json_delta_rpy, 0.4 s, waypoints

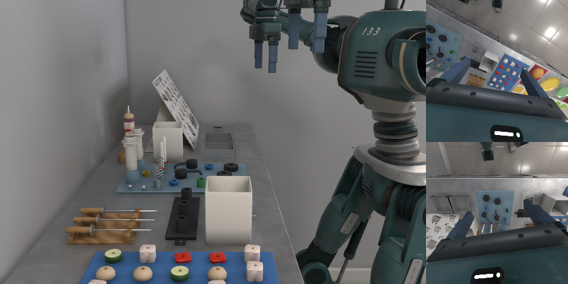R 327 -132 1217, 0 0 -100, 0 100 0, 110. L 362 209 1293, 0 0 -100, 0 100 0, 110. Base. Camera 737 1040 1341, -21 -94 -27, -98 21 0

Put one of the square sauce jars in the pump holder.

{"right": {"position": {"x": -0.7, "y": -0.7, "z": 0.2}, "rotation": {"roll": 0.1, "pitch": -0.1, "yaw": 0.0}}, "left": {"position": {"x": -0.7, "y": -0.8, "z": 0.5}, "rotation": {"roll": 0.1, "pitch": 0.0, "yaw": 0.0}}, "base": {"forward": 26.4, "left": 43.0, "turn_left": 2.8}}
